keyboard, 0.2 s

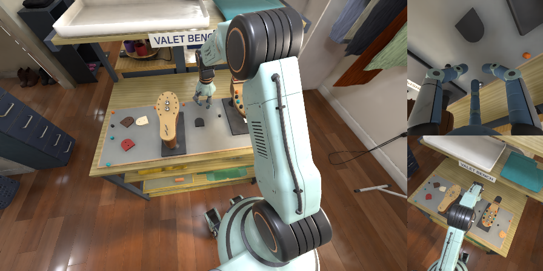R 9 570 567, -1 100 3, -49 -3 87, 31, tips 0 -24 146, 20 12 146, -21 12 146. Base. Camera 661, 0 84 54, 100 0 0

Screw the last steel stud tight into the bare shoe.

> d20 f26 w34 q15 l1
